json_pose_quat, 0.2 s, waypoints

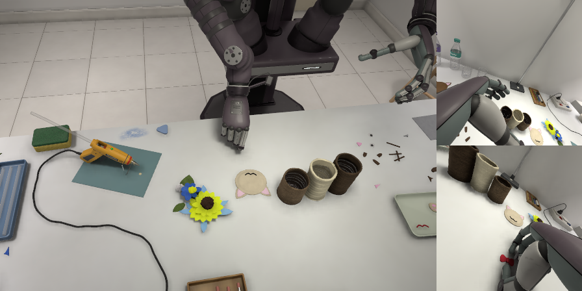R 532 -261 -5, 2 0 -100, 98 -18 1, 12, tips 15 22 121, 16 62 122, 7 35 80, -9 32 70, -22 32 62. L 607 37 278, 18 -84 -51, -96 -25 8, 114, tips 15 24 137, 21 -109 141, 4 -109 141, -13 -110 136, -28 -111 118. Camera 1128 -465 722, -62 15 -77, 17 98 5
{"right": {"position": [0.532, -0.261, -0.005], "rotation": [0.004, 0.767, 0.642, 0.007], "gripper": 0.012, "thumb": [0.015, 0.022, 0.121], "index": [0.016, 0.062, 0.122], "middle": [0.007, 0.035, 0.080], "ring": [-0.009, 0.032, 0.070], "little": [-0.022, 0.032, 0.062]}, "left": {"position": [0.607, 0.037, 0.278], "rotation": [0.330, 0.699, -0.515, 0.369], "gripper": 0.114, "thumb": [0.015, 0.024, 0.137], "index": [0.021, -0.109, 0.141], "middle": [0.004, -0.109, 0.141], "ring": [-0.013, -0.110, 0.136], "little": [-0.028, -0.111, 0.118]}}

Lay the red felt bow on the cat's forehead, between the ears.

{"right": {"position": [0.532, -0.261, -0.004], "gripper": 0.011, "thumb": [0.016, 0.024, 0.122], "index": [0.016, 0.060, 0.123], "middle": [0.007, 0.035, 0.079], "ring": [-0.009, 0.032, 0.069], "little": [-0.022, 0.031, 0.062]}, "left": {"rotation": [0.330, 0.699, -0.515, 0.370]}}
